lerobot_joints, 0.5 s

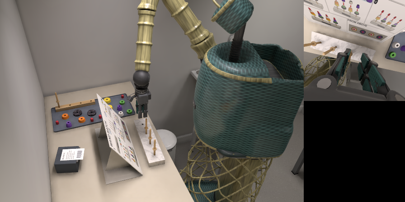R joints 145 13 29 139 -65 -29 65, 469 -82 1073, 1 0 -100, 26 -97 0, 32. Torso joints 767. Base. Camera 453 1080 2058, -3 -79 -61, -100 3 1
{"j1.pos": 144.9, "j2.pos": 13.1, "j3.pos": 29.1, "j4.pos": 138.9, "j5.pos": -65.0, "j6.pos": -29.1, "j7.pos": 65.2, "grip.pos": 28, "t1.pos": 767.3, "forward.pos": 0.0, "left.pos": 0.0, "turn_left.pos": 0.0}

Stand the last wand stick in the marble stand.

{"j1.pos": 146.2, "j2.pos": 26.5, "j3.pos": 26.9, "j4.pos": 131.1, "j5.pos": -59.6, "j6.pos": -42.4, "j7.pos": 47.3, "grip.pos": 28, "t1.pos": 766.9, "forward.pos": 0.0, "left.pos": 0.0, "turn_left.pos": 0.0}
